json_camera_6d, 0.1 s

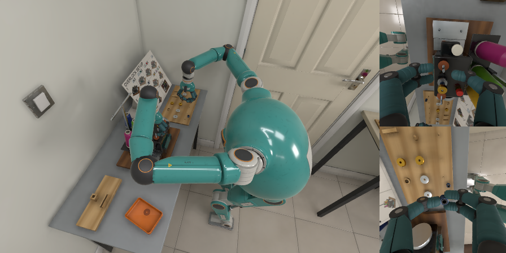R -18 -160 1189, -4 66 75, 96 24 -16, 4, tips 0 -12 129, 12 11 131, -12 9 131. L -168 31 921, -4 66 75, -97 -20 13, 30, tips 0 24 130, 12 -23 131, -12 -23 131. Base. Camera 918, 4 -66 -75
{"right": {"position": [-0.018, -0.160, 1.189], "rotation": [0.289, -0.710, 0.642, 0.956, 0.243, -0.162], "gripper": 0.004, "thumb": [0.000, -0.012, 0.129], "index": [0.012, 0.011, 0.131], "middle": [-0.012, 0.009, 0.131]}, "left": {"position": [-0.168, 0.031, 0.921], "rotation": [-0.234, 0.720, -0.654, -0.972, -0.199, 0.128], "gripper": 0.030, "thumb": [0.000, 0.024, 0.130], "index": [0.012, -0.023, 0.131], "middle": [-0.012, -0.023, 0.131]}, "base": [0.000, 0.000, 0.000]}

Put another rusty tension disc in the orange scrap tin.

{"right": {"position": [-0.005, -0.148, 1.237], "rotation": [0.264, -0.716, 0.646, 0.964, 0.224, -0.145], "gripper": 0.000, "thumb": [0.000, -0.009, 0.128], "index": [0.012, 0.007, 0.129], "middle": [-0.012, 0.005, 0.128]}, "left": {"position": [-0.167, 0.021, 0.929], "rotation": [-0.225, 0.726, -0.650, -0.973, -0.197, 0.118], "gripper": 0.030, "thumb": [0.000, 0.024, 0.130], "index": [0.012, -0.023, 0.131], "middle": [-0.012, -0.023, 0.131]}, "base": [0.000, 0.000, 0.000]}
